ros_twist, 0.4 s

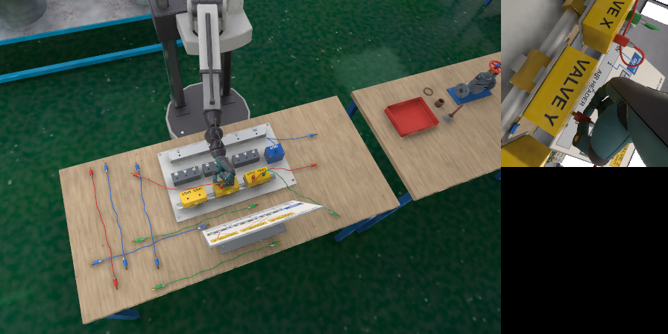R 838 -191 946, 71 -62 -33, 63 77 -10, 0, tips 18 36 104, 19 58 104, 7 33 70, -8 29 64, -17 30 57. Base. Camera 1344 -370 2276, -38 23 -90, 35 93 9

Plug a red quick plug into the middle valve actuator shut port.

twist: {linear: {x: -0.001, y: 0.002, z: -0.018}, angular: {x: 0.00, y: 0.00, z: 0.00}}
gripper: {position: 0.000}
thumb: {thumb_x: 0.000, thumb_y: 0.000, thumb_z: 0.000}
index: {index_x: 0.000, index_y: 0.000, index_z: 0.000}
middle: {middle_x: 0.000, middle_y: 0.000, middle_z: 0.000}
ring: {ring_x: 0.000, ring_y: 0.000, ring_z: 0.000}
little: {little_x: 0.000, little_y: 0.000, little_z: 0.000}
cmd_vel: {linear: {x: 0.000, y: 0.000}, angular: {z: 0.000}}
